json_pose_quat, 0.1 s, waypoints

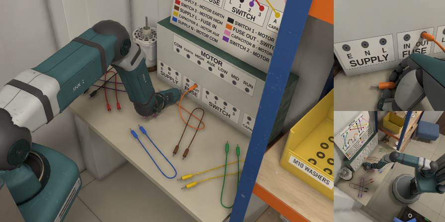R 738 -111 799, 62 40 -67, 55 -84 0, 13, tips 17 27 107, 17 67 108, 7 43 74. Base. Camera -258 -393 1717, 69 19 -70, 27 -96 1
{"arm": {"position": [0.738, -0.111, 0.799], "rotation": [0.115, -0.876, -0.260, -0.390], "gripper": 0.013, "thumb": [0.017, 0.027, 0.107], "index": [0.017, 0.067, 0.108], "middle": [0.007, 0.043, 0.074]}, "base": [0.000, 0.000, 0.000]}

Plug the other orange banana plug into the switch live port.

{"arm": {"position": [0.738, -0.110, 0.797], "rotation": [0.116, -0.875, -0.261, -0.390], "thumb": [0.017, 0.028, 0.107], "index": [0.018, 0.067, 0.108], "middle": [0.007, 0.044, 0.074]}, "base": [0.001, 0.000, 0.000]}
